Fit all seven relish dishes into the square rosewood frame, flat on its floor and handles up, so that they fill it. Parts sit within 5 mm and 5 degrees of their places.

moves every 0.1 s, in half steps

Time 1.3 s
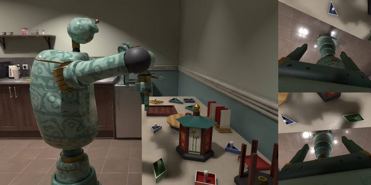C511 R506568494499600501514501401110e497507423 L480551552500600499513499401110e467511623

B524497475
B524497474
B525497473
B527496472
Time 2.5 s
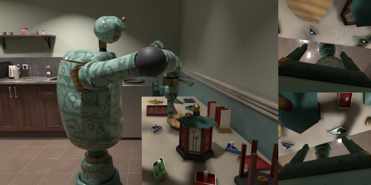C511 R534568466500600501488501401110e507507399 L524551528499600499488499401110e528511601

B525497474
B523497475
B522497476
B521497478
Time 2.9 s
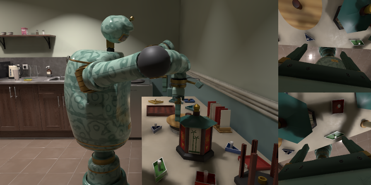C511 R540568457500600501481501402110e509507391 L535551519499600500480499402110e545511591

B520498480
B518498482
B516498484
B514498485
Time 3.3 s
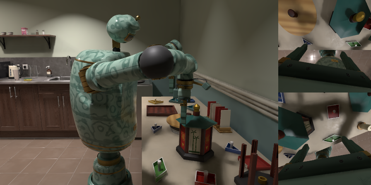C511 R545568449500600501476501403110e510507386 L543551512499600500475499403110e558511583

B511499487
B509499490
B507499493
B505500495
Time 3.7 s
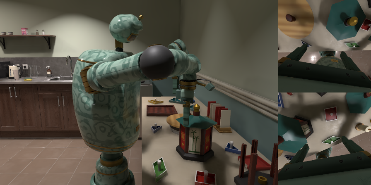C511 R547568446500600501473501404110e510507383 L547551509499600500472499404110e564511578

hold
hold
hold
hold
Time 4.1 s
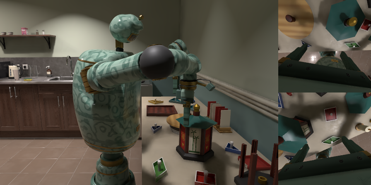C511 R547568446500600501473501404110e510506382 L547551509499600500472499404110e565511578

hold
R504508496500504500460 L511502497500498500460
R508520488500508500460 L522508493500494500460
R516538477500518500460 L545514487500486500460
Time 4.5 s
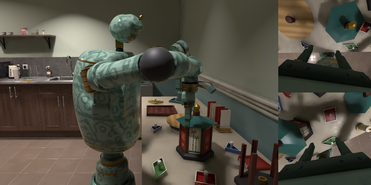C511 R548572444500600501468501405056e510508382 L550553507499600500475499403065e565512578

R527556465499528499470 L567520477501480499466
R533572455499542499500 L588526469501472499500
R539582449499552499500 L603532467500462497500
R539586449499554499500 L606534467499458499500
